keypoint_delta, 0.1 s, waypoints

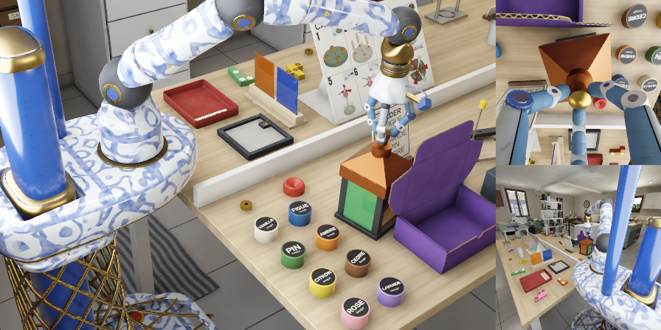R 314 796 1199, 0 100 0, -99 0 -11, 27, tips 0 -21 146, 20 10 147, -17 11 146. Base. Camera 1043, 1 60 80, 100 -2 0

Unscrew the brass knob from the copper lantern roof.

R500501500504499501495499501t500498500i500501499m497501500 B501500500
